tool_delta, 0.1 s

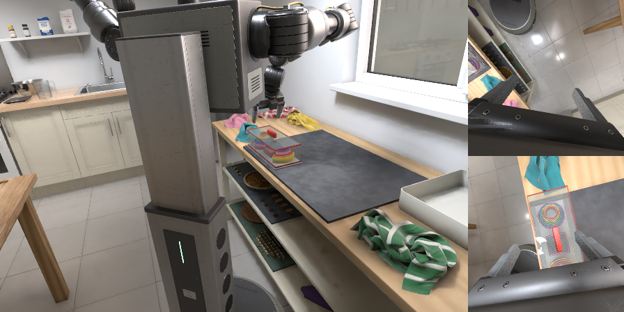R 113 389 1274, -14 91 39, 94 -1 35, 110. L -456 90 1395, 0 100 0, -92 0 39, 110. Base. Camera 589, -3 40 91, 100 8 0

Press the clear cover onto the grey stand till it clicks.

done
